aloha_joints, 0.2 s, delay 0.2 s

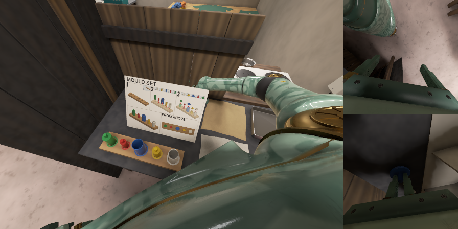R joints 56 54 -81 70 109 -41 -32, 537 -350 30, 37 36 -86, -70 71 0, 14. L joints -31 6 19 141 145 136 121, 171 327 65, 0 0 -100, 1 100 0, 110. Torso joints 381. Base. Head -28 55. Camera 115 -33 627, 50 -26 -82, -46 -89 0
[-0.545, 0.105, 0.331, 2.465, 2.538, 2.381, 2.111, 1.00, 0.985, 0.939, -1.422, 1.224, 1.909, -0.710, -0.550, 0.13, 0.381, 0.000, 0.000, 0.000, -0.483, 0.964]

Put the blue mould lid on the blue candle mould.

[-0.546, 0.104, 0.332, 2.466, 2.538, 2.380, 2.111, 1.00, 1.006, 0.992, -1.424, 1.296, 1.897, -0.731, -0.505, 0.00, 0.381, 0.000, 0.000, 0.000, -0.483, 0.964]
